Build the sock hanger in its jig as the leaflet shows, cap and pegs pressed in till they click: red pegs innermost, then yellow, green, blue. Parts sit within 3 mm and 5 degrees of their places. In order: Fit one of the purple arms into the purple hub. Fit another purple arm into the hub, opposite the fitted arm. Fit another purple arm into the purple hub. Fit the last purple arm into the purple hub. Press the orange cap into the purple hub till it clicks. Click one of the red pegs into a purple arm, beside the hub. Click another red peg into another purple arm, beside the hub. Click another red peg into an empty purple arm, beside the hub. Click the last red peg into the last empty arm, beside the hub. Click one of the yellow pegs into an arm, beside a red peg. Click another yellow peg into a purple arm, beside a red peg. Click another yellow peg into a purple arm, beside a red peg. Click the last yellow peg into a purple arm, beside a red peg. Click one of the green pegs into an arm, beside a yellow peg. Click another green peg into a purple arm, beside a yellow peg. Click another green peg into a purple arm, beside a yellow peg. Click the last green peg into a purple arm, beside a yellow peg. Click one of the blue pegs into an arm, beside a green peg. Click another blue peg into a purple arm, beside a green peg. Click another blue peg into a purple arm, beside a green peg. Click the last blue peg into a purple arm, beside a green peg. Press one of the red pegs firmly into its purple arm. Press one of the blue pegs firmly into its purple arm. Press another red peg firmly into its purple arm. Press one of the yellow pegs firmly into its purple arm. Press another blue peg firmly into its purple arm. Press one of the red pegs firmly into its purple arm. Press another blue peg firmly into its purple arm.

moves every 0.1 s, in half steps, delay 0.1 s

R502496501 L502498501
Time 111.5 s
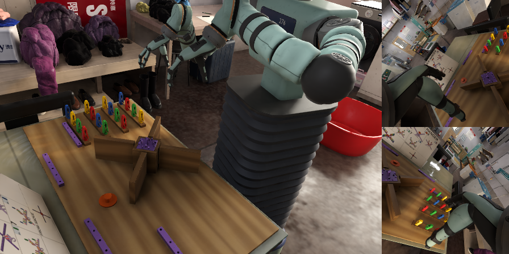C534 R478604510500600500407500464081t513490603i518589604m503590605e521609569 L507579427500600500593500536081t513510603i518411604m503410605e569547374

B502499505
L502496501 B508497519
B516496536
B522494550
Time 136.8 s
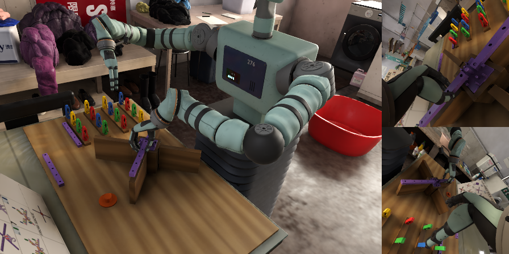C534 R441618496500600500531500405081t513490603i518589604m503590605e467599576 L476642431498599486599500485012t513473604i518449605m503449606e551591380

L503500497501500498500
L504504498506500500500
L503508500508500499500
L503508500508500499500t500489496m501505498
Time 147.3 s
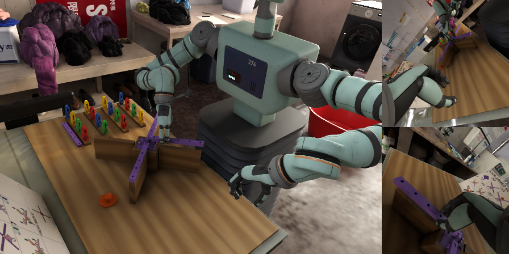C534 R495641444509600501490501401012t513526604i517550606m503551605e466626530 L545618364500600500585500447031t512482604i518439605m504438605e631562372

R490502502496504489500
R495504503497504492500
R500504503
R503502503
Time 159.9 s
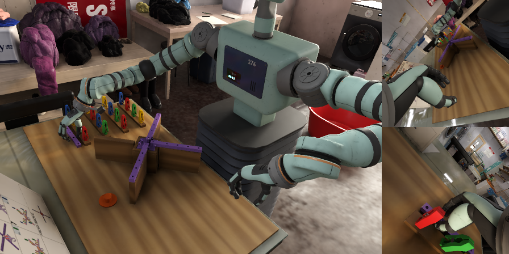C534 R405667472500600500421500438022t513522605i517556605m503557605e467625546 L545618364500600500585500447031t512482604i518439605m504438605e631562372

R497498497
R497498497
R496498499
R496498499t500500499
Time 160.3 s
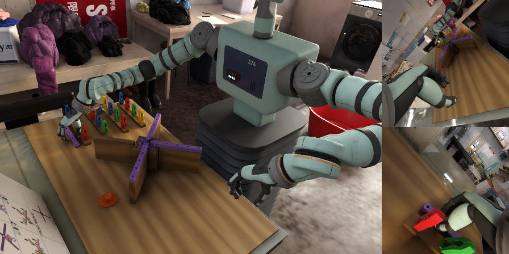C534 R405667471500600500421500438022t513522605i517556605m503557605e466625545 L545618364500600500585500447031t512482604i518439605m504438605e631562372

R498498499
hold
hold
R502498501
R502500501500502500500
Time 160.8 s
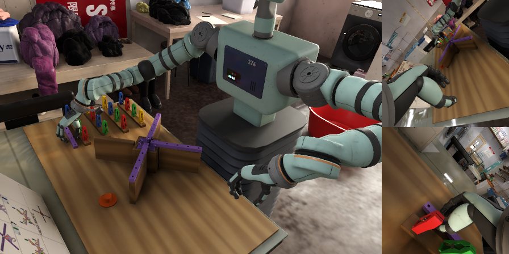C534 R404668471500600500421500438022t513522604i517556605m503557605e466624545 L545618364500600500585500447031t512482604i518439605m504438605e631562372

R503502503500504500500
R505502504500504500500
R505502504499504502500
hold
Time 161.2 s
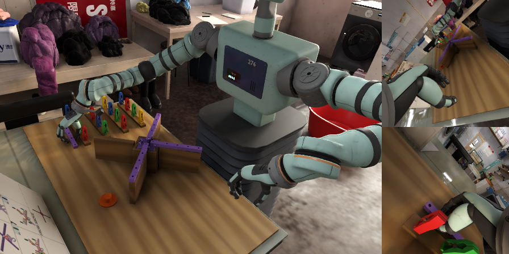C534 R404668471500600500420500440022t513522604i517556605m503557605e467625545 L545618364500600500585500447031t512482604i518439605m504438605e631562372

R500498503
Ri500498500m500498500
Rt500504501i500495500m500494500
R502498501
Rt500504500i500495500m500494500
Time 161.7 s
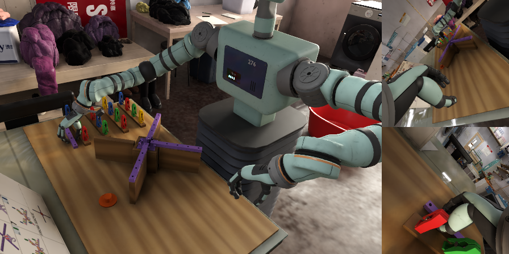C534 R404669471499600500419500441019t513522604i517554605m503554606e467625545 L545618364500600500585500447031t512482604i518439605m504438605e631562372

Rt500506500i500495500m500494500
Rt500503499i500499499m500499499
Rt501507498i500497498m501498498
Rt501511497i500495498m501497498
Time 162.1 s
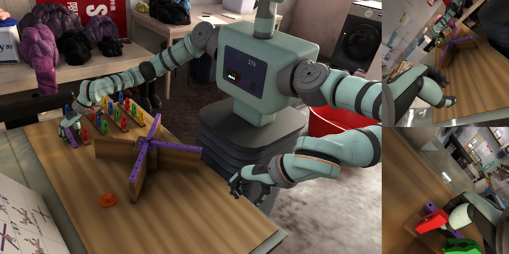C534 R404669471499600500419499441013t513525605i517551606m503550606e467625545 L545618364500600500585500447031t512482604i518439605m504438605e631562372

Rt501512496i500493498
Rm500496498
Rm500495498
hold
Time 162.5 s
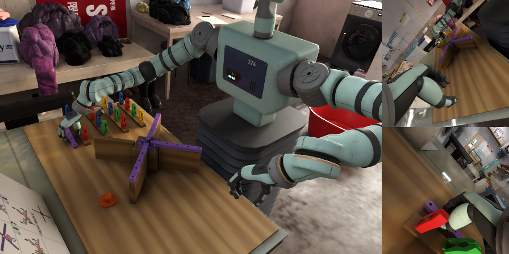C534 R404669471499600500419500441012t513527604i518551605m504551606e467626545 L545618364500600500585500447031t512482604i518439605m504438605e631562372

hold
R502490501
R502478501
R504454501
R508432499501498498500
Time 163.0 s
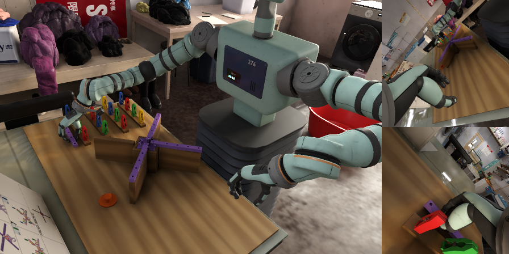C534 R404667471499600500419499441011t513526604i518551605m504550605e467625545 L545618364500600500585500447031t512482604i518439605m504438605e631562372

R524416494501490498500
R541408486502484501500
R561416479502476501500
R576430473502470501500
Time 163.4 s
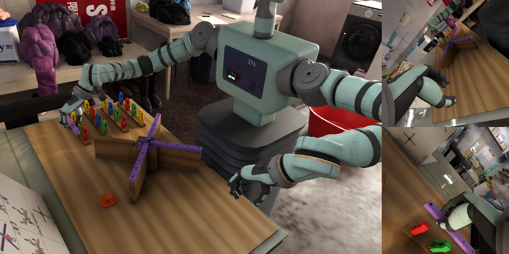C534 R410650469499600501423500436011t513527604i518551605m504550605e464620548 L545618364500600500585500447031t512482604i518439605m504438605e631562372

R586444468502466501500
R593456466502462501500
R597468465502460501500
R601478463503460503500
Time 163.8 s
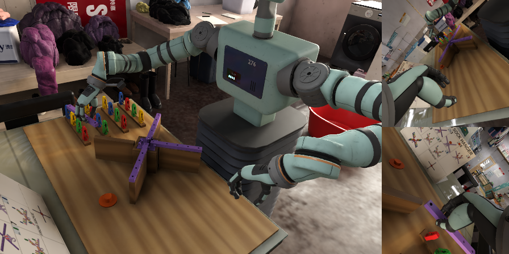C534 R428638462496600501442499418011t513527604i518551605m504550605e462616549 L545618364500600500585500447031t512482604i518439605m504438605e631562372

R602488464502460501500
R601496463502460501500e504516471
R597508465500462503500
R587516469500466503500
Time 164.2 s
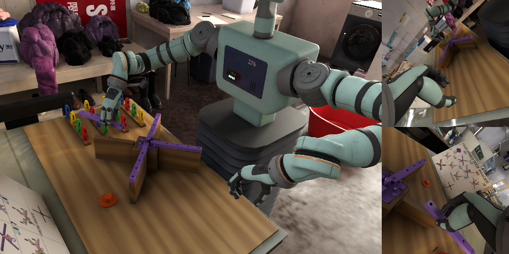C534 R450635454493600502469499405011t513527604i518551605m504550605e462617544 L545618364500600500585500447031t512482604i518439605m504438605e631562372

R560516480500476500500
R533514489498486499500
R515512497
R506506502500498500500
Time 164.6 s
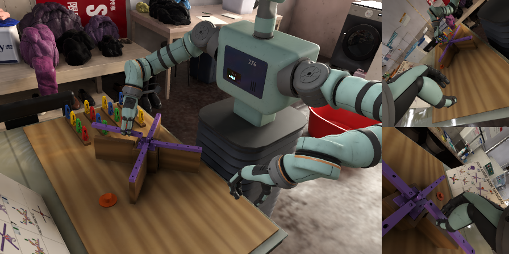C534 R463639449491600500487499401011t513527604i518551605m504550605e463622540 L545618364500600500585500447031t512482604i518439605m504438605e631562372

R502502501
hold
hold
hold
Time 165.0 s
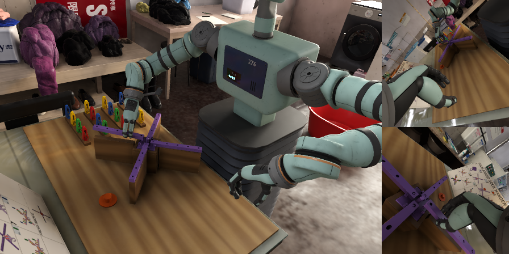C534 R464641448491600500488499401011t513527604i518551605m504550605e464622540 L545618364500600500585500447031t512482604i518439605m504438605e631562372

R503498503499498502500
R507502501498492506500
R508504499498490509500
R504504501
R503504503
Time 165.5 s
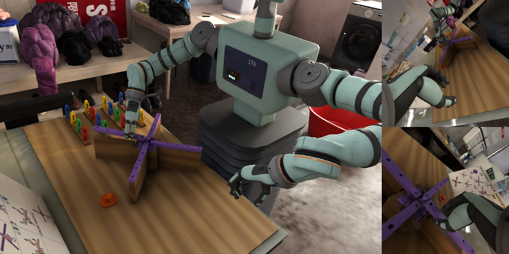C534 R465642448487599499493498400011t513527604i518551605m504550605e465623540 L545618364500600500585500447031t512482604i518439605m504438605e631562372

R500502503499500502500
R499500502
R497498503
R497500503
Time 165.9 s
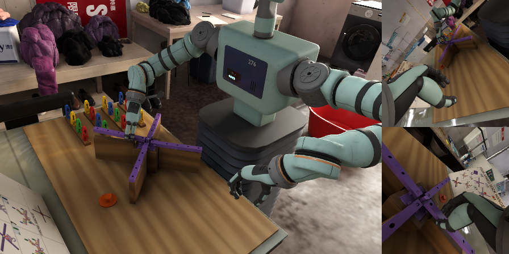C534 R465643448486599498493497400011t513527604i518551605m504550605e465624541 L545618364500600500585500447031t512482604i518439605m504438605e631562372

R499504502498500496500
R500506503499500492500
R500506503499500492500
R500506503499500492500
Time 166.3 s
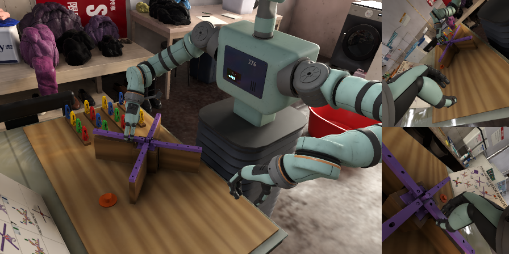C534 R464644448490599498493497400011t513527604i518551605m504550605e466624541 L545618364500600500585500447031t512482604i518439605m504438605e631562372

R500506503498500493500
R499502502498500496500
R500500503
hold
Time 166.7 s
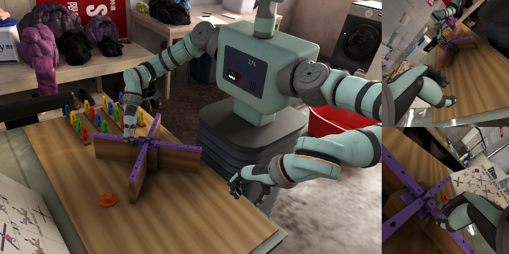C534 R464646448495600497493497400011t513527604i518551605m504550605e466625542 L545618364500600500585500447031t512482604i518439605m504438605e631562372

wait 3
R500498503
hold
hold
Rt501505499i500496499m500497499
Rt500499500i500499500m500499500
Ri500501500m500501500
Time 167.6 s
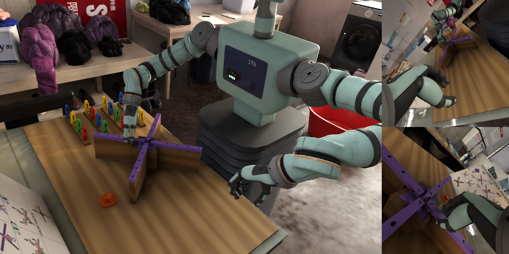C534 R464646448495600497493497400012t513526604i518551605m503551606e467625542 L545618364500600500585500447031t512482604i518439605m504438605e631562372

Rt500499500i500502500m500502500
Rt500498500i500503500m500503500
Rt500497500i500503500m500503500
Rt500493500i500508500m500509500
hold
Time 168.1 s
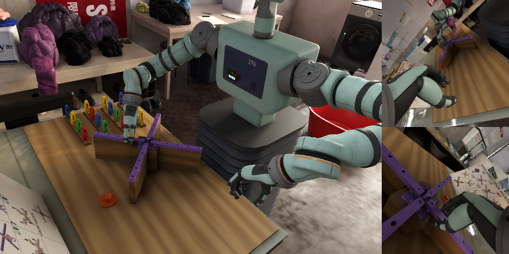C534 R464646448495600497493497400019t513523604i518555605m503554606e467625542 L545618364500600500585500447031t512482604i518439605m504438605e631562372

hold
hold
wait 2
R500496503
R500494503
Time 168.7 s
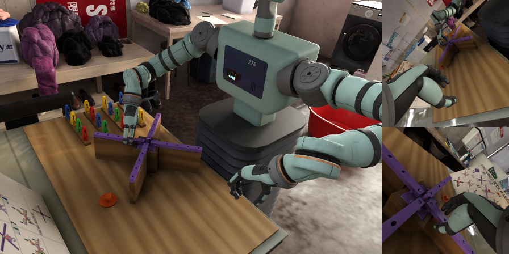C534 R464646448495600497493497400031t513518604i518561605m503561606e467625542 L545618364500600500585500447031t512482604i518439605m504438605e631562372

R500486503
R500474503
R499468489501498498500t500496500i500504500m500503500e488488477
R492470464500496497500
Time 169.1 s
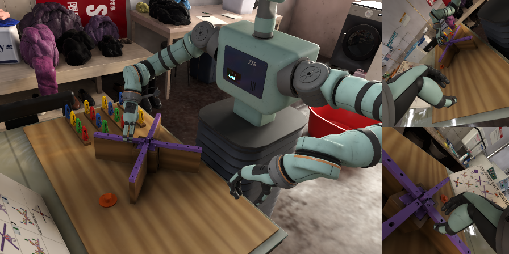C534 R464642448495600497493497400031t513517604i518561605m503562606e465624542 L545618364500600500585500447031t512482604i518439605m504438605e631562372

R485484437500492497500t500497500
R483502416501488498500
R482516408501488498500
R480526406501488498500
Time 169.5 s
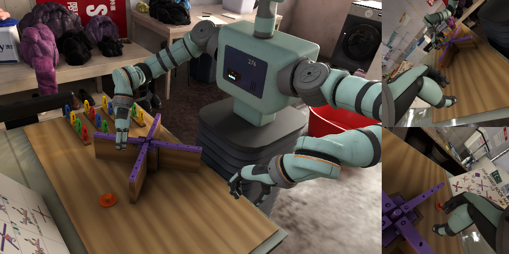C534 R461641432497600498501498400038t513514604i518565605m503564606e463621528 L545618364500600500585500447031t512482604i518439605m504438605e631562372

R481536409500488497500
R482542413498488499500
R484548420499488502500
R487556433499492502500
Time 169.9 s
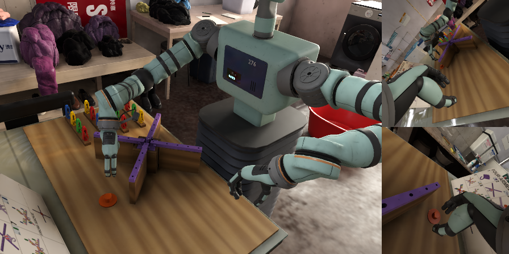C534 R456650412500600500510500401038t513514604i518565605m503564606e466619507 L545618364500600500585500447031t512482604i518439605m504438605e631562372

R491550455499494502500
R494534479
R498520493499500502500
R500510500
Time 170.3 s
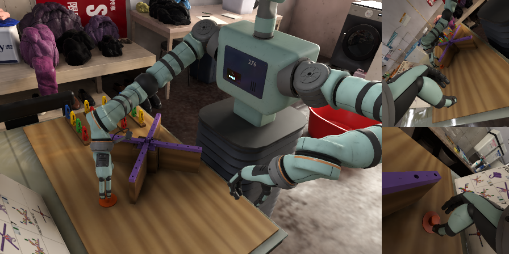C534 R454660403500600500514500401038t513514604i518565605m503564606e472617495 L545618364500600500585500447031t512482604i518439605m504438605e631562372

R500504503
hold
hold
hold
R500506503
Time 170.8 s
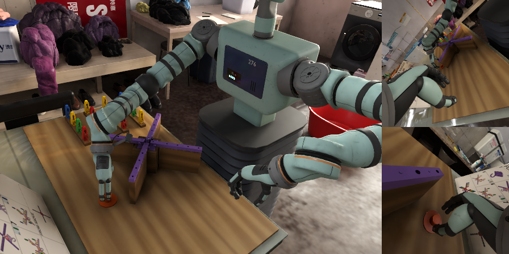C534 R454661402500600500514500401038t513514604i518565605m503564606e472618494 L545618364500600500585500447031t512482604i518439605m504438605e631562372

R500514503t500504500i500497500m500496500
R503518503t500506500i500495500m500494500
R500520503i500495500m500494500
R500516503t500505500i500495500m500494499
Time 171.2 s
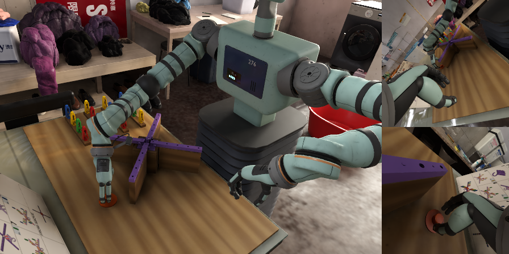C534 R455665402500600500514500401032t513517604i518562605m503561606e473619494 L545618364500600500585500447031t512482604i518439605m504438605e631562372

R502512504t500504500i500495500m500494499
R503506503t500504500i500494500m500494500
Rt500504500i500494500m500495500
R500498503t499500500i500494500m500499500
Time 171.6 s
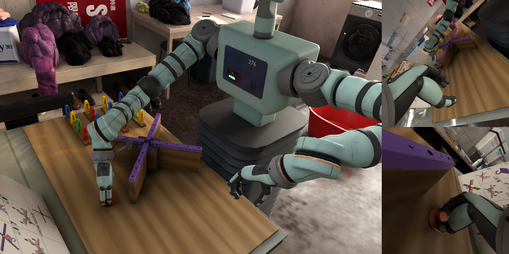C534 R454668402500600500514500401021t513522605i518556606m503554605e474620494 L545618364500600500585500447031t512482604i518439605m504438605e631562372

Rt500499500m500501500
Rt500506499i499496499m500497499
Rt501513497i499494498m500495499
Rt501516496i499492497m500494498
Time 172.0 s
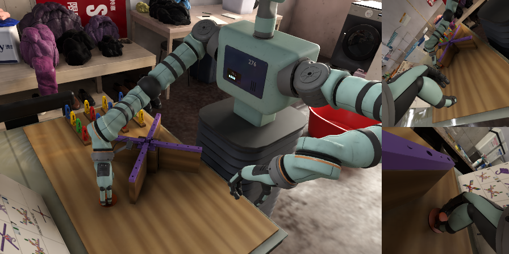C534 R455668402500600500514500401018t513522605i518553606m503553605e474619493 L545618364500600500585501447031t512482604i518439605m504438605e631562372

R499492504i499492497
R500480506t501515496i499490497m501494498
R505454507t501510497i500493498m501496498
R508432515
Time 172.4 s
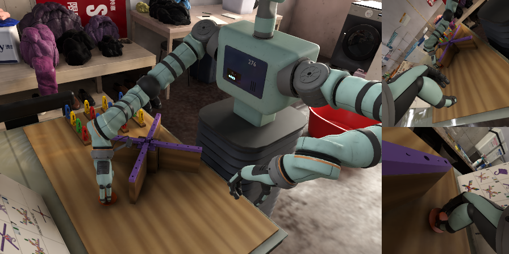C534 R455665403500600500514500401016t513523605i518553605m503552605e474619494 L545618364500600500585500447031t512482604i518439605m504438605e631562372

R515420532t501511497m500495498
R523414546t500513497i499492498
R531418561t501514496i499491497
R539426571t501515496
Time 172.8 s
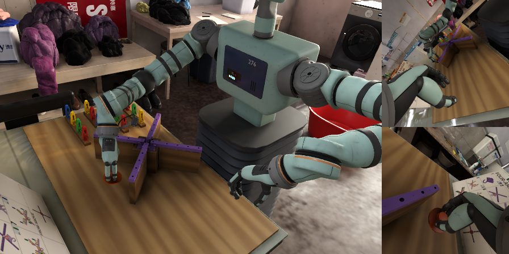C534 R459648410499600499514500401016t513523605i518553606m503552605e468618502 L545618364500600500585501447031t512482604i518439605m504438605e631562372

R542438576m501494498
R544448583e479500561
R548458589i499491497e484500565
R549470590e487496568
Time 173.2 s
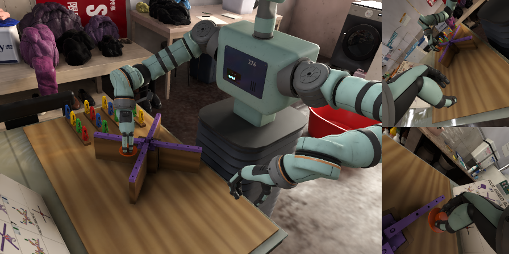C534 R468636427499600499514499401016t513524605i518552606m503552605e462618517 L545618364500600500585501447031t512482604i518439605m504438605e631562372

R547488586e494500569
R541504578e502508562
R528514553e507512543
R513520527e510512522
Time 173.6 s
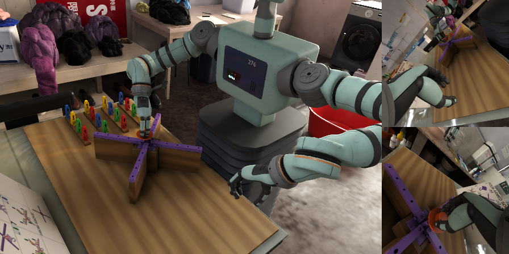C534 R478634445499600499514499401016t513524605i518552606m503552605e461619532 L545618364500600500585501447031t512482604i518439605m504438605e631562372

R506514511t500512496i499492497m500495498e506508508
R502508504504500498500t500510498i499493498m500496499e503504500
Rt500510497
hold
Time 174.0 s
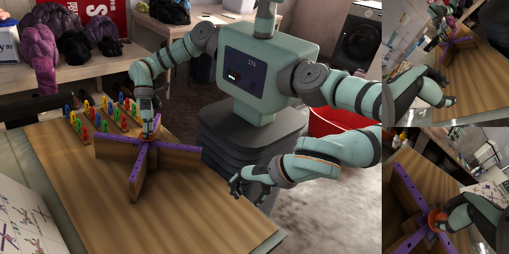C534 R479637447500600501514501401016t513523605i518552605m503552606e463621536 L545618364500600500585500447031t512482604i518439605m504438605e631562372

R503498503t500511497
hold
hold
hold
R500500503497500500500
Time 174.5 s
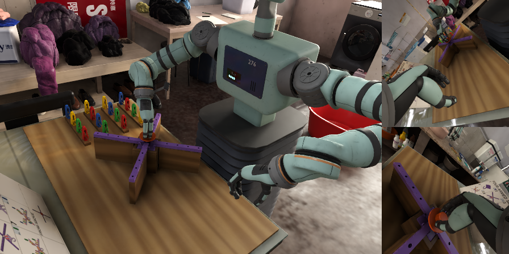C534 R479638447500600501514501401017t513523604i518553606m503552606e463621535 L545618364500600500585500447031t512482604i518439605m504438605e631562372

R500504503493500499500
R503506503
R503506503497500500500
R500508503
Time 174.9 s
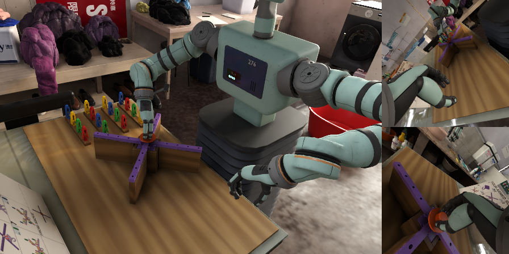C534 R479639446501600498514498401017t513523604i518553606m503552606e464623537 L545618364500600500585500447031t512482604i518439605m504438605e631562372

R500512503
R500516503t500513497m501495499
R499520502t501515496i500491497m501495499
R497524503
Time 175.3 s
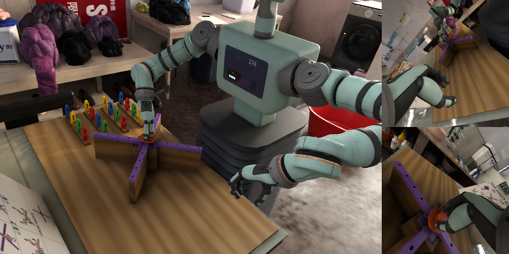C534 R480639446500600497514497401016t513523604i518552605m503551605e465624537 L545618364500600500585501447031t512482604i518439605m504438605e631562372

R499528504
R497500500500500500500m500496499
R497498503501500498500
hold
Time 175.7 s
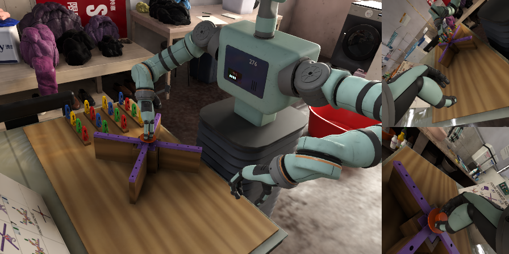C534 R479639446499600497514497401016t513522605i518551605m503551605e465624537 L545618364500600500585501447031t512482604i518439605m504438605e631563372

Ri499491497m500495498
hold
hold
Rt501514496i499492497
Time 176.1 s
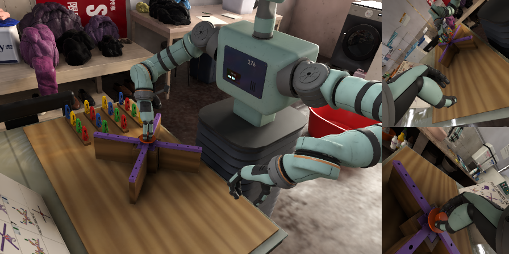C534 R479639446500600497514497401016t513523605i518551605m503551605e465624537 L545618364500600500585500447031t512482604i518439605m504438605e631562372

Rt501510498i499494498
R500494503501500498500
R502488504504500498500
R503488503504500498500t500511497
